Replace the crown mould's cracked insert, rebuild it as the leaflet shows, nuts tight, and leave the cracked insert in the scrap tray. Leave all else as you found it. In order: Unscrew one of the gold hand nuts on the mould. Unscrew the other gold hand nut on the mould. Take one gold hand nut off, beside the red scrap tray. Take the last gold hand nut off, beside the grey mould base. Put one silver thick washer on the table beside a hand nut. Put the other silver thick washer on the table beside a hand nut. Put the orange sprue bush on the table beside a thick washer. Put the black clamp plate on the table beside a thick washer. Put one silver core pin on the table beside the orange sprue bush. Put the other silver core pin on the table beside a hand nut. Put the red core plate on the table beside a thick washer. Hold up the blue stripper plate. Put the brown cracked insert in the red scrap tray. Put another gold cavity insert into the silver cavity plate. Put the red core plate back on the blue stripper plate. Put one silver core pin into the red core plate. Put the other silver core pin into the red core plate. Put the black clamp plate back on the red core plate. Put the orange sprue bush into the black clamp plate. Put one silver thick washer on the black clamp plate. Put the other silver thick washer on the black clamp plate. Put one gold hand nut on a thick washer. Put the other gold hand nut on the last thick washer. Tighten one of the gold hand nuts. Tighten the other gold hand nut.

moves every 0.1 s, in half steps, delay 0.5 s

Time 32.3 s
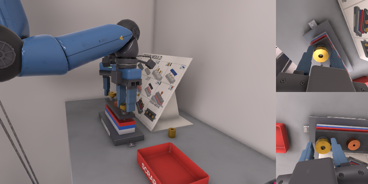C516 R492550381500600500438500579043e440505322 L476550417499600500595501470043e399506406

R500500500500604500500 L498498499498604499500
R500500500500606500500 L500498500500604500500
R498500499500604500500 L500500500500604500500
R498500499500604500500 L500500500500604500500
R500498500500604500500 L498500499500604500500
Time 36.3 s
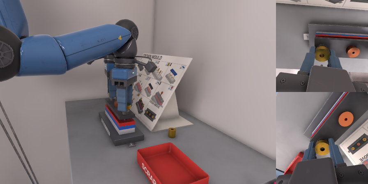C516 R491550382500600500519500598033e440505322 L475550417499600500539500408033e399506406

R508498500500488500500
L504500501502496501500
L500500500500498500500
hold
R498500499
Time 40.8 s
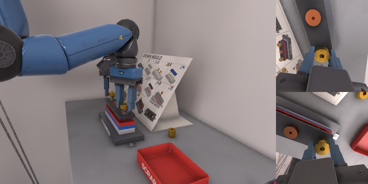C516 R492550382500600500590500456035e440505322 L476550417499600500401499488035e399506406

R505498495500392500500 L505498497501388498500
R505500495500394500500 L505498497500390500500
R507498496501394498500 L504498499500390500500
R507498498501392498500 L504498499501388498500
R507500498501392498500 L505500497501388498500
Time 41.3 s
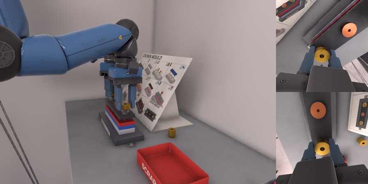C516 R491550382500600500583500556035e440505322 L476550417499600500461500408035e399506406

R507498498501396498500 L504500499500394500500
R507498498501416498500 L504498499500414500500
R506498500501442498500 L504498499500438500500
R506498500501468498500 L504496499500468500500
R506496500 L504494499501490498500
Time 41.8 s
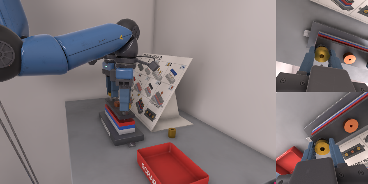C516 R491550382499600500493500600035e440505322 L476549417500600500561500421035e399506406

R506494500 L504494499
R506492500 L504496499500500500500
L504496499
hold
hold
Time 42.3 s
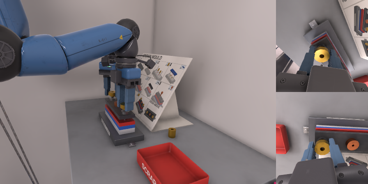C516 R491549381499600500438499579035e440505322 L476549417499600500595501469035e399506406

L504502499
L504504499501500498510
L504504499501502498508
L504502499500502500500
hold
hold
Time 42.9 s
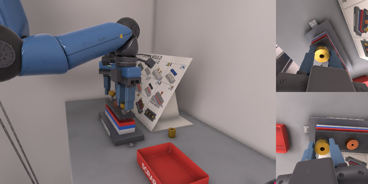C516 R491549381499600500438499579035e440505322 L476549417499600500595501470035e399506406

hold
hold
L500500500
hold
hold
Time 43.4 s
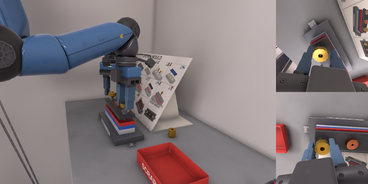C516 R491549381499600500438499579035e441505322 L476549417500600500595500469043e399506406

hold
hold
L502500501
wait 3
L502500499500522500500
L502500499500548500500
L502500501500572500500
L500500500500592500500
L500500500500602500500
L500500500500604500500
L502500501500604500500
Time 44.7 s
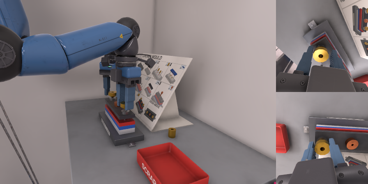C516 R491549381499600500438499579035e441505322 L476549417500600500593500462043e399506406

L502500499499602502500
L502500499499602502500
L500500500500604500500
L500500500500604500500
L500500500500602500500
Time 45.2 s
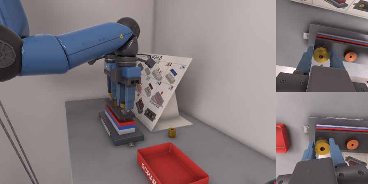C516 R491549381499600500438499579035e441505322 L476549417500600500531500405043e399506406

L502500499500602500500
L502500499500604500500
L502500501500604500500
L500500500500602500500
L500500500500602500500
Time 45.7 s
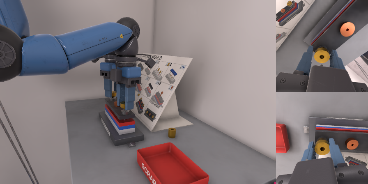C516 R491549381499600500438499579035e441505322 L476549417500600500430500429043e399506406

L500500500500600500483
L502500501500582500500
L502500499500558500500
L502500499500530500500
L503500497498504499500
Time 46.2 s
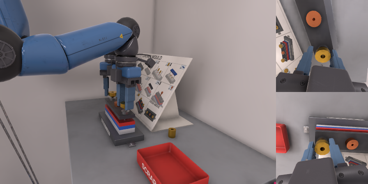C516 R491549381499600500438499579035e441505322 L476549417500600500401500511043e399506406

L503500497500478500500
L503500497500454500492
L503500497500426500500
L503500497500404500500
L505500495500396500500
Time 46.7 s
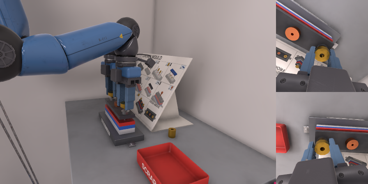C516 R491549381499600500438499579035e441505322 L476549418500600500428500570033e399506406

L505500495499394498500
L505500495499394498500
L505500495501394498500
L507500496500396500500
L507500496499396498500
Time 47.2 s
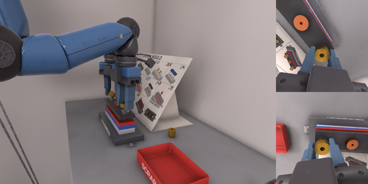C516 R491549381499600500438499579035e441505322 L476549418499600501401499514033e399506406

L507500496501394498500
L509500496501394498500
L509500498501394498500
L509500498501394498500
L509500498501394498500
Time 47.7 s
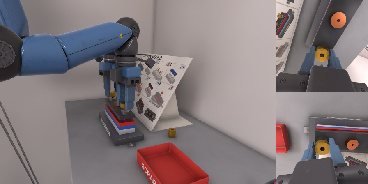C516 R491549381499600500438500579035e441505322 L476549418499600500427499431033e399506406

L509500498501394498500
L508500500501394498500
L508498500501398498500
L508498500501416498500
L508498502501440498500
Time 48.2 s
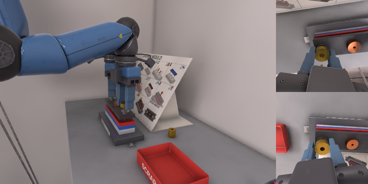C516 R491549381499600500438499579035e441505322 L475549417499600500528501404033e399506406

L508498502501468498500
L508496502501488498500
L508494502
L508492502
hold
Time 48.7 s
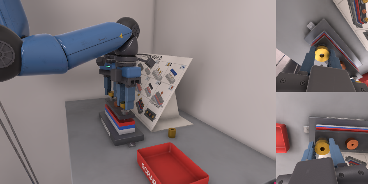C516 R491549381499600500438499579035e441505322 L476549417499600500592501461033e399506406

hold
hold
R506484502 L506482502501498498490
R506472500501504498500 L505470503501500498500
R508476492501514498500 L501476511501512498500
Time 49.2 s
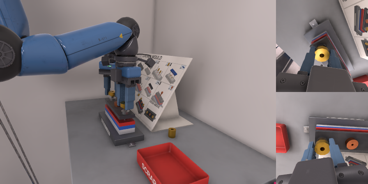C516 R491549381499600500438499579035e441505322 L476549417499600499595501469033e399506406

R505490483500526500500 L492490514500526500500
R504494476500550500500 L487494517500550500500
R506496470498572499500 L485496517502572501500
R507498465498582499500 L485496519502580501500
R510498461500584500500 L484498523500584500500
R510500461500582500500 L485498525500584500500
